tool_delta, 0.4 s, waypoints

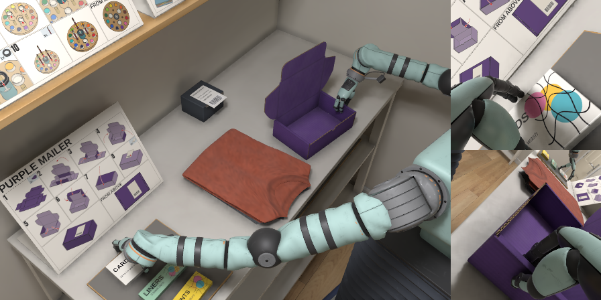R 419 1085 1241, 1 100 0, -77 1 -64, 3, tips 11 31 104, 17 46 105, 4 47 105. L -255 1117 651, 1 100 0, 76 -1 -65, 81, tips 12 13 101, 18 -92 102, 3 -95 101. Base. Camera 1140, 0 72 69, 100 0 0

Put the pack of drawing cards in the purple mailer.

R500500500500500500497t506537477i499475485m500489494 L500500505500500500500t500500500i500501501m500502501 B500500500
